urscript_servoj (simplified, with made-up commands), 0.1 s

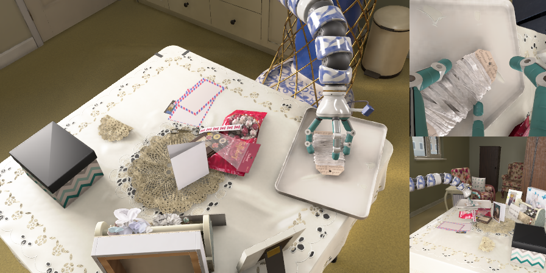R joints -43 33 -11 0 -11 -20 82, 676 664 39, 46 47 -75, 89 -32 33, 95, tips 0 -51 148, 51 30 147, -48 29 147. Torso joints 241. Camera 1304 1035 870, -35 -58 -74, -79 60 -9
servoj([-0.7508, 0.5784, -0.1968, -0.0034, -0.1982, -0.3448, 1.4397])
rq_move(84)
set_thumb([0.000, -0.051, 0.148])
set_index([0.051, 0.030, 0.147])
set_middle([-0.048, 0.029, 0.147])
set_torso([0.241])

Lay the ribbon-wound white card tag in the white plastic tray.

rq_move(111)
set_thumb([0.000, -0.047, 0.148])
set_index([0.052, 0.030, 0.147])
set_middle([-0.044, 0.024, 0.147])
